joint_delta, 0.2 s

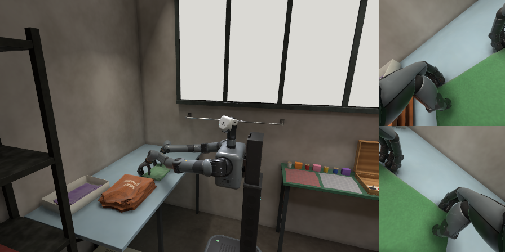R joints 57 40 -46 65 52 -61 32, 764 -225 822, -6 7 -100, 100 2 -6, 46, tips 17 16 123, 26 78 125, 6 78 125, -15 79 121. L joints 81 9 -73 36 56 -56 54, 774 -32 826, -4 -5 -100, -100 -2 4, 45, tips 17 -16 124, 26 -78 125, 6 -78 125, -15 -78 121. Torso joints 549. Base. Camera -167 1368 1680, 35 -90 -26, -93 -36 -1

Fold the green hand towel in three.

R496498499498497505500500t500500500i500500500m500500500r500500500 L498492498486501507496501t500500500i500500500m500500500r500500500 B500500500
